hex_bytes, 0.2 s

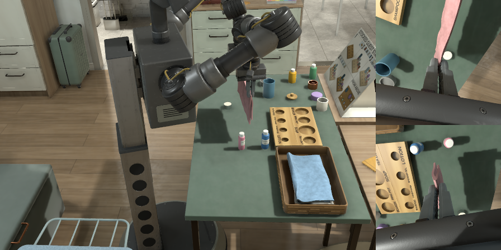R 199 849 1453, 1 100 0, -100 1 -7, 5. L 185 848 1670, 0 100 0, -100 0 -7, 4. Base. Camera 1081, -3 56 83, 100 6 0

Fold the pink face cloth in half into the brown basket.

800800800800800800F74800800800800800800FD08008007F4
